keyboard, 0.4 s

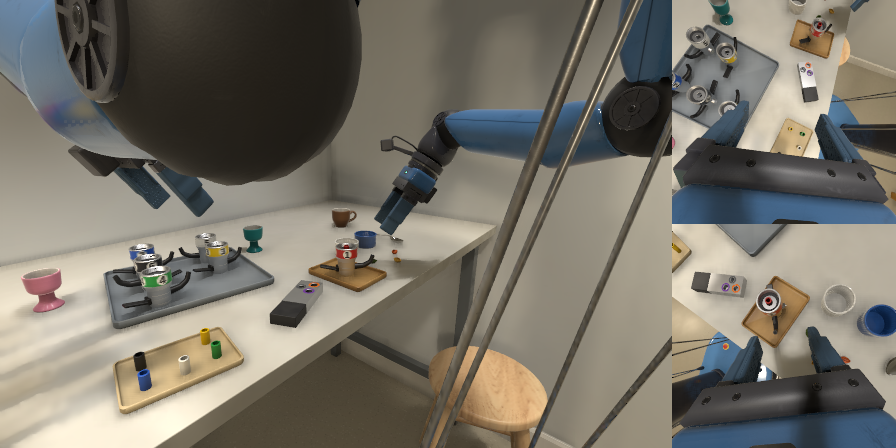R 102 164 650, -55 83 -2, -3 0 100, 65. L -213 74 423, 34 81 47, 82 -2 -57, 94. Camera 275, 0 25 97, 100 0 0

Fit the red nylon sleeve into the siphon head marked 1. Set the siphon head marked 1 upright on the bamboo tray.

R> d19 r19 w14 l4 z29 L> x1
